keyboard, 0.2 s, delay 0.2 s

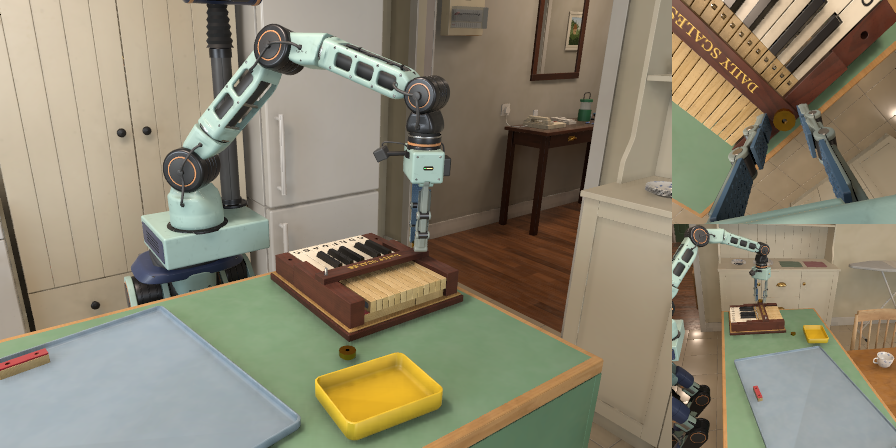R 165 363 979, -1 100 1, -5 -1 100, 38. Base. Camera 472, 0 32 95, 100 0 0

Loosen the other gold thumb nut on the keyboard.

> f1 e1 x21
